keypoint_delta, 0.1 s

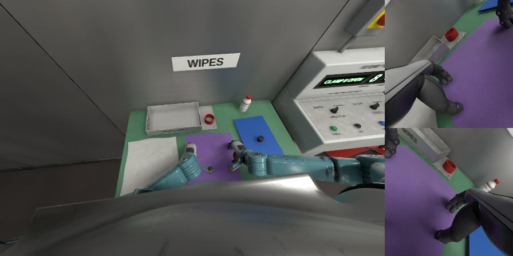R 210 650 238, -1 100 0, -5 0 100, 58, tips 15 11 125, 24 83 126, 7 84 125. L -2 651 226, 0 100 1, 4 1 -100, 58, tips 15 -10 125, 24 -83 126, 7 -83 125. Base. Head -7 58. Camera 667, 0 85 53, 100 0 0

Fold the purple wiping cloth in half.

R501505500500501495500501504t500499500i500500500m500500500 L500505500500501495500500504t500501500i500500500m500500500 E501500
